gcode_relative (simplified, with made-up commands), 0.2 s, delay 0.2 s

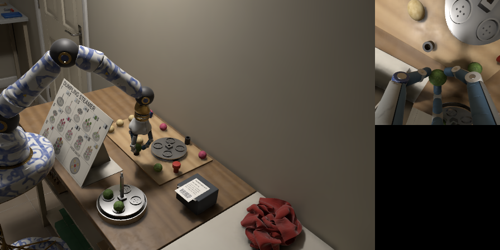R 507 -194 955, -5 9 -99, 0 -100 -9, 31, tips 0 -23 146, 20 12 146, -21 12 146. Base. Camera -181 -1222 1861, 58 62 -53, 77 -64 9

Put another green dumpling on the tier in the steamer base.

G91 G1 X-22.9 Y-38.2 Z2.6 A0.0 B0.0 C0.0 S15.7
